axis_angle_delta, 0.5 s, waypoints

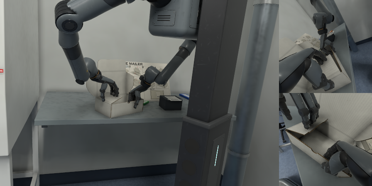R 401 -131 845, -22 24 -94, 97 5 -22, 0, tips 18 40 122, 24 54 122, 6 54 122, -13 52 120. L 453 19 912, 0 -20 -98, 1 98 -20, 67, tips 16 -6 124, 28 -91 125, 6 -88 124, -16 -88 121. Base. Camera -470 831 1224, 64 -74 -22, -74 -67 8

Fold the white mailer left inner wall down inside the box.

right position: -0.5 -0.1 -1.0; rotation: -0.38 0.92 0.02 0.9; thumb: 0.3 2.5 -1.2; index: -0.1 -1.2 -0.5; middle: 0.0 -0.5 -0.3; ring: 0.0 -0.2 0.0
left position: 0.1 0.5 -1.3; rotation: -1.00 0.04 0.00 10.9; gripper: 7.9; thumb: 0.1 0.6 0.0; index: 0.1 -0.6 0.0; middle: 0.0 -0.5 0.0; ring: -0.1 -0.6 0.0
base: 0.0 0.0 0.0
